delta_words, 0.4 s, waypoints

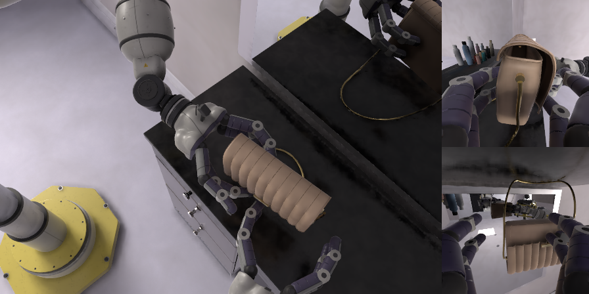R 179 870 220, 47 5 88, -88 2 47, 169, tips 29 -98 235, 29 97 235, -29 97 235, -29 -97 235. L 96 810 346, 79 14 -59, -60 1 -80, 133, tips 29 121 227, 29 -38 232, -29 -47 232, -29 46 235. Camera 1018, 0 89 46, 100 0 0

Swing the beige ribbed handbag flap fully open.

R left 2 up 20 near 2 tipaway 0 open 1t500499500i500500500m500500500r500500500 L up 2 tipaway 0 close 15i499521493m500530492r500453484
